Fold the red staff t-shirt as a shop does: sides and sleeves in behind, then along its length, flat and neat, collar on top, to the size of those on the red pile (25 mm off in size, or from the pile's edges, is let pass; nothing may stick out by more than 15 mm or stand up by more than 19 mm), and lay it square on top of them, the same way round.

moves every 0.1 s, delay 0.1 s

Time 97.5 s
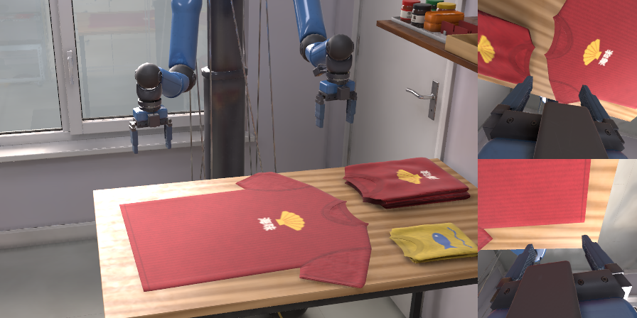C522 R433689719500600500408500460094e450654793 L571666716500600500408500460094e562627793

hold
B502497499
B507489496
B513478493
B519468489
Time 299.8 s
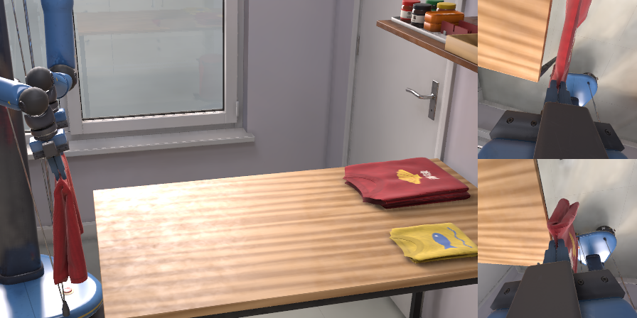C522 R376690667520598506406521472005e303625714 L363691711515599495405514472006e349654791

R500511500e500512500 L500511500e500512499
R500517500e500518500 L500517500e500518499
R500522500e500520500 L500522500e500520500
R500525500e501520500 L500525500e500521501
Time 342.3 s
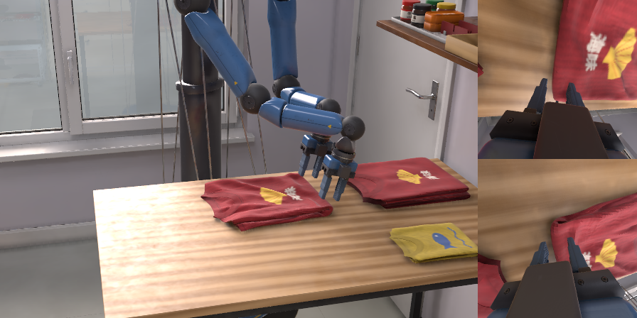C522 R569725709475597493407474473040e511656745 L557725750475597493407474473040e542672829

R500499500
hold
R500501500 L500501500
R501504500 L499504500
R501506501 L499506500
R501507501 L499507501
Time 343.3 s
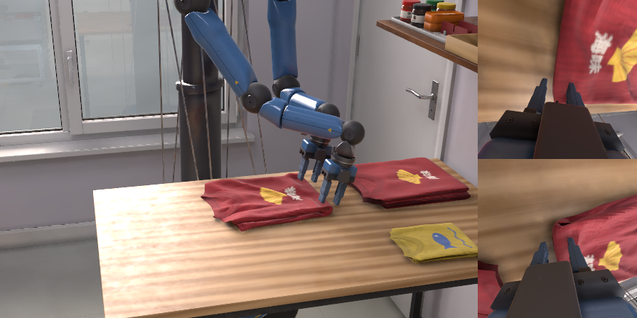C522 R569729709475597493407474473040e513655744 L556729750475597493407474473040e542672829

R498506499 L498506499
R499505500 L499504500
R500503500 L499503500
R500502500 L499502500
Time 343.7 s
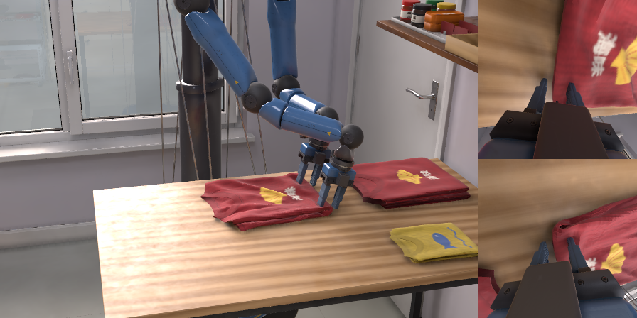C522 R569732709475597493407474473040e513655744 L555732750475597493407474473040e542672829

R499501500500500500496 L499501500500500500496
R498500500 L499500500
R497499499500500500492 L498500499500500500492
L498499499
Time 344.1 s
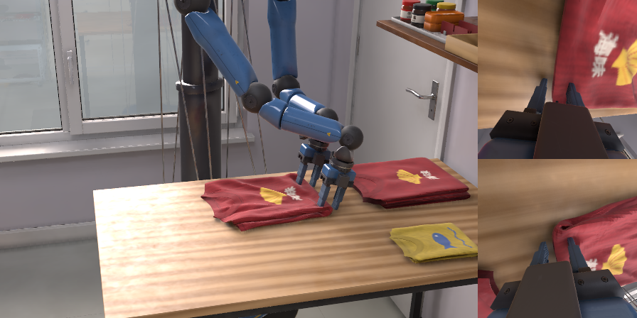C522 R568732709475597493407474473038e513655744 L555732750475597493407474473040e542672829

R498499499500500500496 L498499500500500500496
L498499500
R498500500500500500496 L498499499500500500495
R497499500 L498499499
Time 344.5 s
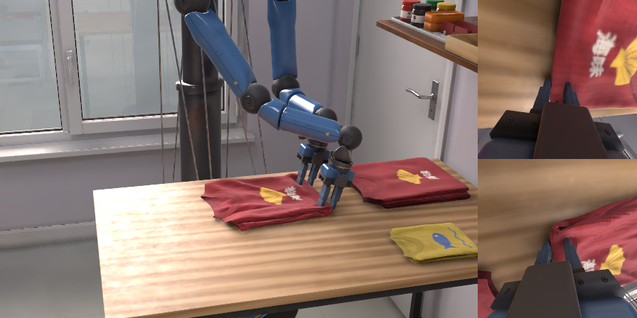C522 R567732708475597493407474473028e512655744 L554732750475597493407474473028e542672829

R497499499500500500495 L498499500500500500497
L497499500
R498499500500500500497 L497500499500500500495
R497499500 L498500499
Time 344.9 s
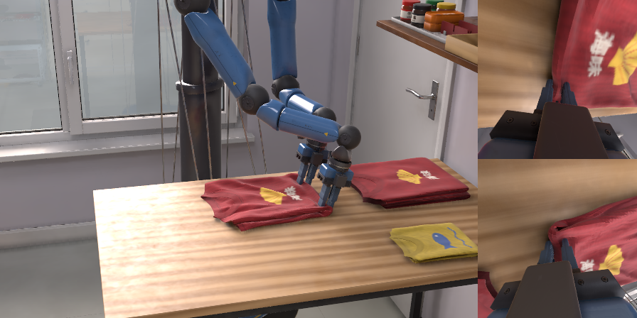C522 R567732708475597493407474473019e511656744 L553732750475597493407474473020e542672829

R497500499500500500495 L499499500500500500496
R498499499 L498499500
R498499499500500500496 L497499499500500500497
R498500499
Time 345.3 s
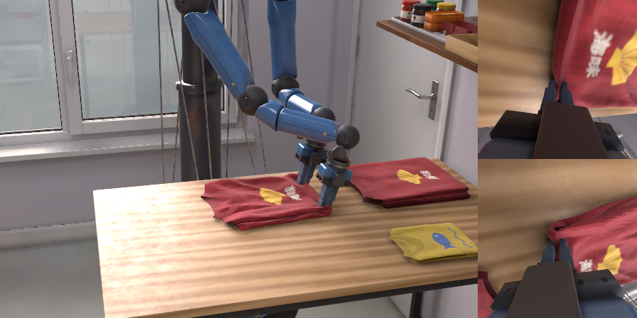C522 R566731708475597493407474473012e509657745 L552732749475597493407474473012e542672829

R498501499 L498499499
hold
hold
L500500500500500500495
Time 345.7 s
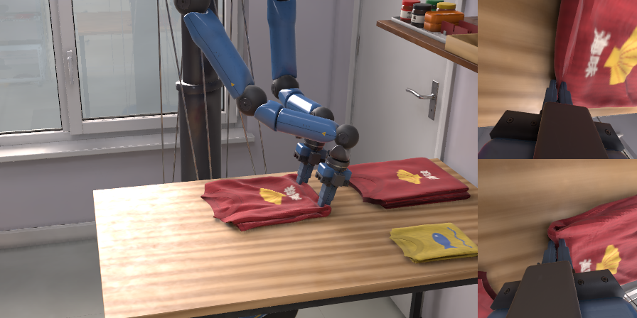C522 R565731708475597493407474473008e509657745 L552731749475597493407474473008e541672829

hold
R499501500
hold
hold
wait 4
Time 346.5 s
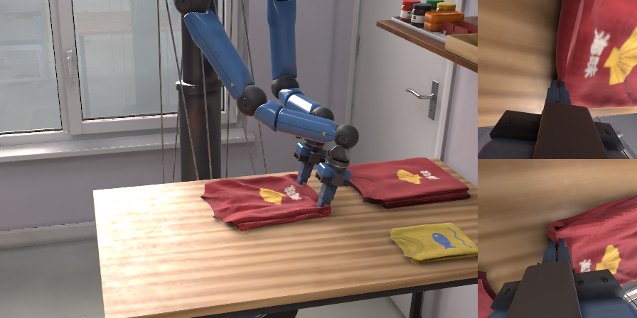C522 R565731708475597493407474473008e509657745 L552731749475597493407474472004e541672829

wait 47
R500501500500500500512 L500501500500501500516
R501501500500500500518 L501501500500501500522
R502500501 L502499501
R502499501499500500523 L502498501500500500528
R503497501 L503496501
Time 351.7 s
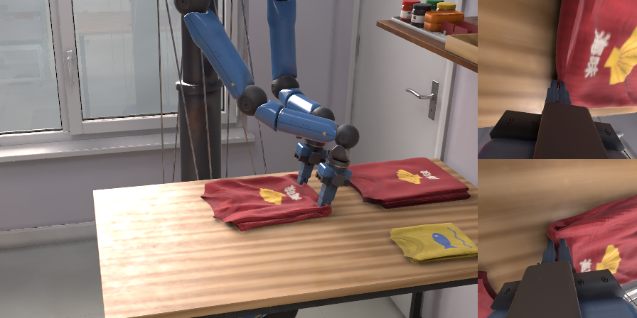C522 R565731708475597493407474473017e509657745 L552731749475597493407474473004e542672829

R504495501499500502506 L504494501499500502518
R506494502499500504500 L506495501499500504500
R509496503498500506500 L509496502498500506500
R510497504498500507500 L510496501498500507500
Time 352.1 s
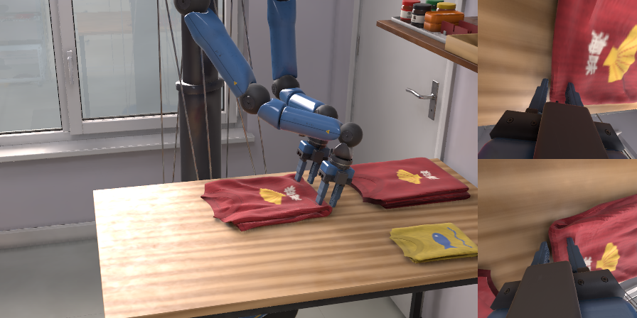C522 R567729708472596491408471473037e512655744 L554729750472596492408471473037e542672829

R508496503498500507500 L509497501498500507500
R506497502498500505500 L506497501498500506500
R504498501499500503500 L504498501499500504500
R501498501499500502500
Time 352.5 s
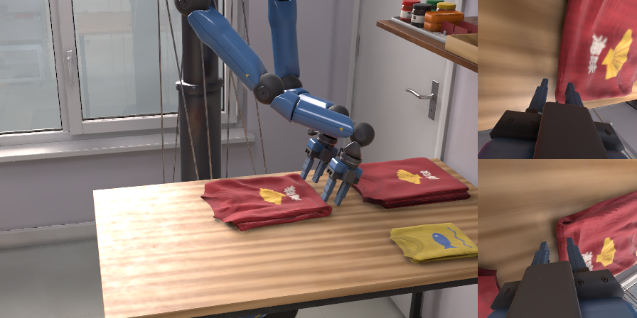C522 R571728709463592489412461474037e522646743 L558728750462592489412461474037e544672828

hold
hold
hold
R498503500501500500500 L498502499
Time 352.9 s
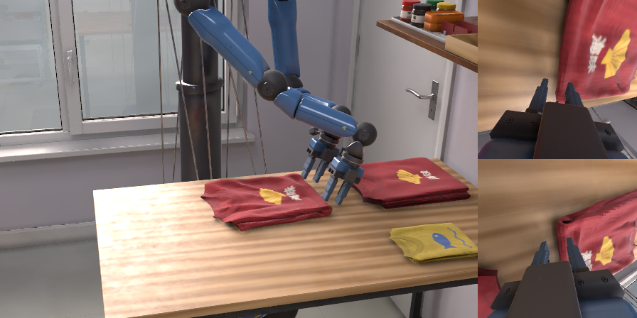C522 R571728710461591488412459475037e525644743 L558728750461591489412459475037e545671828

R497505499 L497504499
R496506498501500500500 L496505499
R496506499 L495506499
R496506499 L495506499
